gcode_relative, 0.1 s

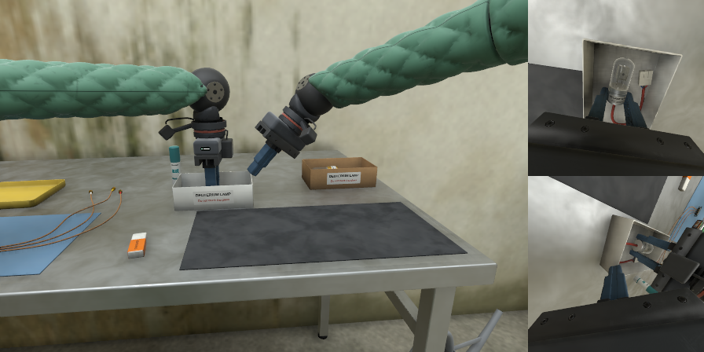R 863 -349 839, 6 64 -76, -44 70 56, 0. L 831 -256 802, 0 0 -100, 99 -17 0, 29. Camera 176 -256 1033, 94 -16 -29, -17 -99 -2

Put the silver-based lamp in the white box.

T2 G91 G1 X0.0 Y0.0 Z0.0 A0.0 B0.0 C0.0 S43.8
